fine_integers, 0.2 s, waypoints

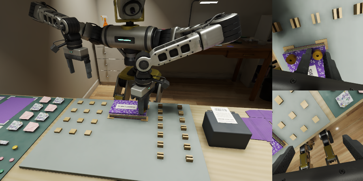R 337 -125 160, 0 0 -100, -14 -99 0, 110. L 354 203 52, 0 0 -100, 99 -15 0, 28. Base. Camera 849 399 445, -79 -36 -49, -41 91 -2
33660,-12501,16025,31331,-2267,31,11000,35374,20297,5187,23790,20461,24,2794,0,0,0

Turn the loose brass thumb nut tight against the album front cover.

33657,-12492,16018,31330,-2266,29,11000,35373,20296,5187,20815,23484,31,893,9,5,2
